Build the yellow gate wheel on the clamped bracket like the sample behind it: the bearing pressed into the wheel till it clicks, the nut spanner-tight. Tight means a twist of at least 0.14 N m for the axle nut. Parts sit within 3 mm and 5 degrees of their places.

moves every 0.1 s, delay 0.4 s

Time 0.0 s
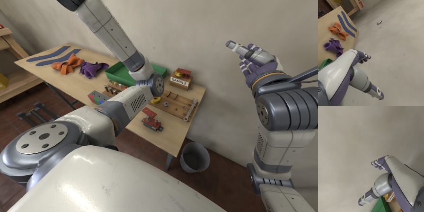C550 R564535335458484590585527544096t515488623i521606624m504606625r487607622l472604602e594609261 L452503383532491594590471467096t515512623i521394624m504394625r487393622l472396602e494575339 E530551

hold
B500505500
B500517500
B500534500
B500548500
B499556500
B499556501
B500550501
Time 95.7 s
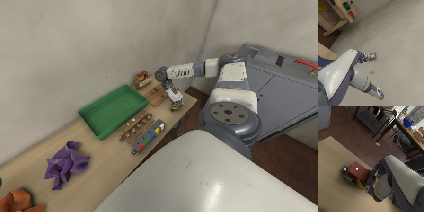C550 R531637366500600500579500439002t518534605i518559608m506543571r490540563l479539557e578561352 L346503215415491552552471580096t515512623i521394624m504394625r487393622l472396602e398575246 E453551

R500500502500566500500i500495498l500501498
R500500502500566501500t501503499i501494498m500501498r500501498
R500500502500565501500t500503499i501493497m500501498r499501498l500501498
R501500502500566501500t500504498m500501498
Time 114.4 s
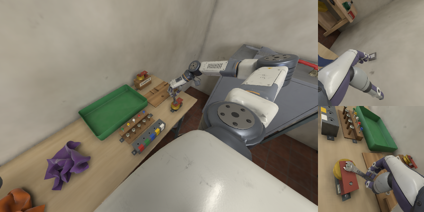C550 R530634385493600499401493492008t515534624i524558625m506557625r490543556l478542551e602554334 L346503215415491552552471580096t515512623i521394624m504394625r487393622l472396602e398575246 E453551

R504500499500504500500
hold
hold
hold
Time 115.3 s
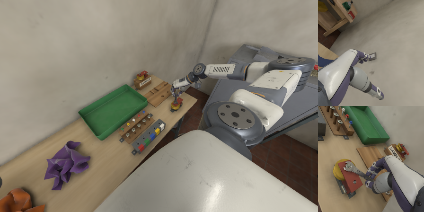C550 R533634385493600501401493514008t515535624i524559625m506558625r490543556l478542551e608554327 L346503215415491552552471580096t515512623i521394624m504394625r487393622l472396602e398575246 E453551

hold
R502500499500501500500
hold
hold
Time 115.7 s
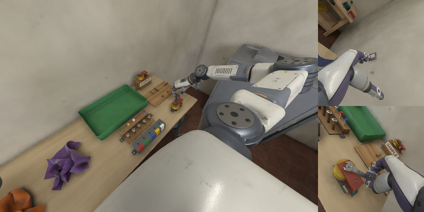C550 R536634385493600502403493525008t515535624i524559625m505558625r490543556l478542551e610552324 L346503215415491552552471580096t515512623i521394624m504394625r487393622l472396602e398575246 E453551

R498500500500494500500
R495500502500489500500
R495500506500490500500
R498500509
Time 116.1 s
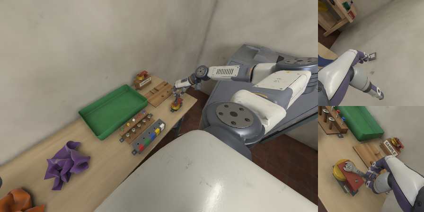C550 R536634385493600502404493528008t515535624i524559625m505558625r490543556l478542551e610552323 L346503215415491552552471580096t515512623i521394624m504394625r487393622l472396602e398575246 E453551

R499500512
R500498512
R500493509
R500486507500501500500
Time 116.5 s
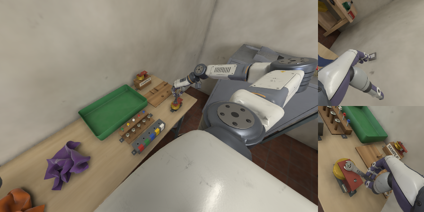C550 R534634386493600501402493518008t516534624i524558625m505556625r490543556l478542551e608553326 L346503215415491552552471580096t515512623i521394624m504394625r487393622l472396602e398575246 E453551

R498480508500509500500t501516495m500491496
R497479511500518500500
R496488515500527500500
R496499518500532499500
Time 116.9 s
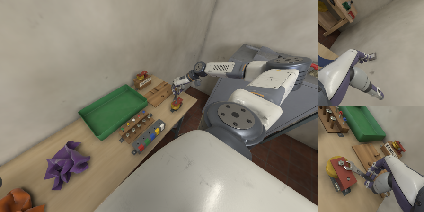C550 R534632390493600501402493518008t516533624i524558625m505556624r490543556l478542551e606554328 L346503215415491552552471580096t515512623i521394624m504394625r487393622l472396602e398575246 E453551

R496506518500532500500
R495506516501528500500
R495506515501526501500
R495505514500526501500t500517495
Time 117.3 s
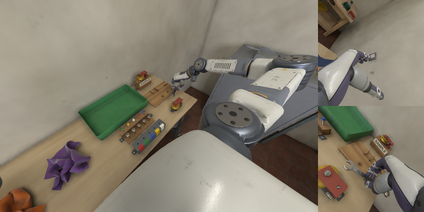C550 R533627395494600503410493543008t516533624i524558625m505556625r490543556l478542551e608552327 L346503215415491552552471580096t515512623i521394624m504394625r487393622l472396602e398575247 E453551

R496506516500528500500
R496507518500531500500
R495507521500534500500
R494508524501540500500
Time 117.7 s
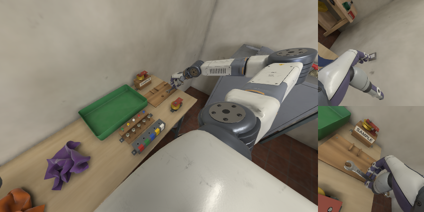C550 R531629402495600505433493574008t516533624i524558625m505556625r490543556l478542551e605548330 L346503215415491552552471580096t515512623i521394624m504394625r487393622l472396602e398575246 E453551

R493509527501545500500
R492510528501548500500
R492511529500550500500
R493512529500550499500
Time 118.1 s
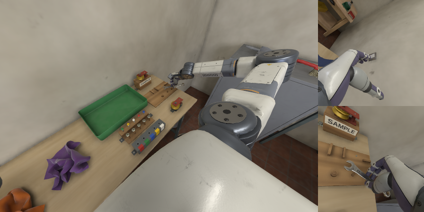C550 R530632409498600506470494595008t516533625i524558625m505556625r490543556l478542551e601552335 L346503215415491552552471580096t515512623i521394624m504394625r487393622l472396602e398575246 E453551

R493512528500549499500t499517494e440519530
R495508519500535499500
R497503509500516499500
R501500501
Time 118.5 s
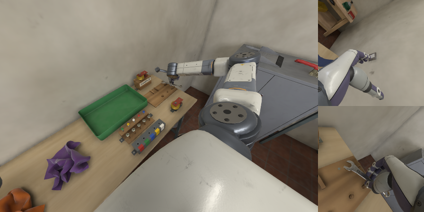C550 R527636420502600507534493594008t516533625i524558625m505556625r490543556l478542551e586559348 L346503215415491552552471580096t515512623i521394624m504394625r487393622l472396602e398575246 E453551

R501499499500501500500
hold
hold
hold
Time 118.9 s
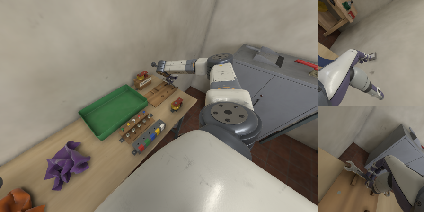C550 R526639427505600506567492574008t515533625i524558625m505556625r490543556l478542551e569565356 L346503215415491552552471580096t515512623i521394624m504394625r487393622l472396602e399575246 E453551

R500505500500498500500
R501509500500497500500
R501512500
R500510500t500513496i499495499m500493497
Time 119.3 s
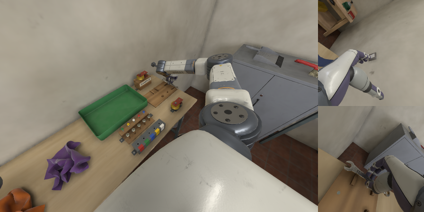C550 R525639426505600506568493573008t515533625i524558625m505556625r490543556l478542551e568565357 L346503215415491552552471580096t515512623i521394624m504394625r487393622l472396602e398575246 E453551

R500506500t500504499i500498500m500498499
R500502500t500499500i500501500m500501500
Rt500497500i500503500m500503500
Rt500495500i500505500m500505500
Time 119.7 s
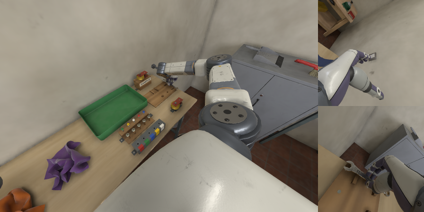C550 R525643427505600506566493575008t515533625i524558625m505556625r490543556l478542551e568566357 L346503215415491552552471580096t515512623i521394624m504394625r487393622l472396602e398575246 E453551

Rt500491500i500511500m500512500r500498503l500498504
Rt500493500i500508500m500510500r500499503l500499503
Rt500497500m501506500r500498506l501498506
Rr500499504l501500503
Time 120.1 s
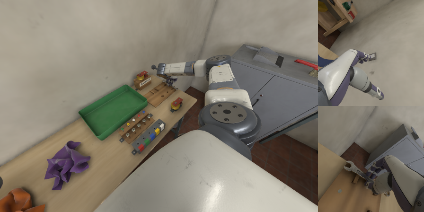C550 R526643427505600506566493575013t515531625i524560625m505559625r490543556l478542551e567566357 L346503215415491552552471580096t515512623i521394624m504394625r487393622l472396602e398575247 E453551

Rl500500503
Rr500500502l500500502
Rr500500502
Rr500500502
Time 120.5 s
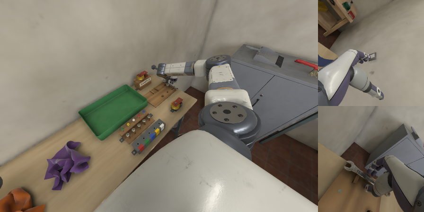C550 R526644427505600506566493575030t515524625i524569625m506569625r490541561l478540556e567566357 L346503215415491552552471580096t515512623i521394624m504394625r487393622l472396602e398575246 E453551

Rr500500502l501500501
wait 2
R500487500l500499501
R500474499
R502465494504498500500
R506466487508496499500t500495500i500505500m500506500
R510468479514494497500t500483500i500517500m500518500
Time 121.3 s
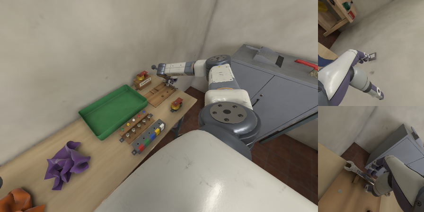C550 R526644427505600506566493575030t515524625i524569625m506569625r490541565l479540559e567566357 L346503215415491552552471580096t515512623i521394624m504394625r487393622l472396602e398575246 E453551

R512470473519493496500t500476500i500524500m500524500
R514473469521492497500
R514474468522492498500
R514475469522493499500m500502500
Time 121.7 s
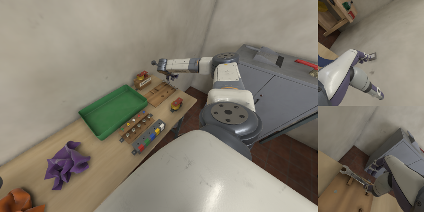C550 R527632425505599511564488576032t515523625i524570625m506571625r490541566l479539560e574562354 L346503215415491552552471580096t515512623i521394624m504394625r487393622l472396602e398575246 E453551

R513476471521495500500
R508485481513497500500
R503494492
hold
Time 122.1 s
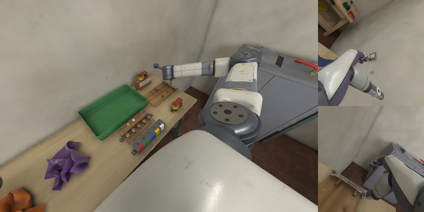C550 R532620414507592538555465576079t515500625i524594625m506594625r490541566l479539560e588558347 L346503215415491552552471580096t515512623i521394624m504394625r487393622l472396602e398575246 E453551

R500501501500500500500
hold
hold
hold
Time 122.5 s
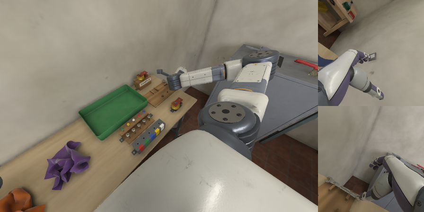C550 R535613407504583556551450570080t515499625i524594625m506594625r490541566l479539560e594555342 L346503215415491552552471580096t515512623i521394624m504394625r487393622l472396602e398575247 E453551

hold
hold
hold
hold
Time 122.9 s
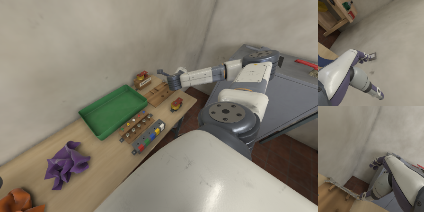C550 R535613407504583556551450570080t515499625i524594625m506594625r490541566l479539560e594555342 L346503215415491552552471580096t515512623i521394624m504394625r487393622l472396602e398575246 E453551

hold
hold
hold
hold
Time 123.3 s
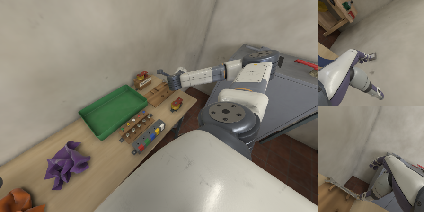C550 R535613407504583556551450570080t515499625i524594625m506594625r490541566l479539560e594555342 L346503215415491552552471580096t515512623i521394624m504394625r487393622l472396602e398575246 E453551

hold
hold
hold
hold
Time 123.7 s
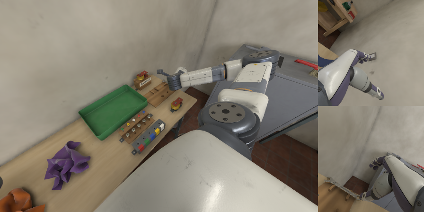C550 R535613407504583556551450570080t515499625i524594625m506594625r490541566l479539560e594555342 L346503215415491552552471580096t515512623i521394624m504394625r487393622l472396602e398575246 E453551

done
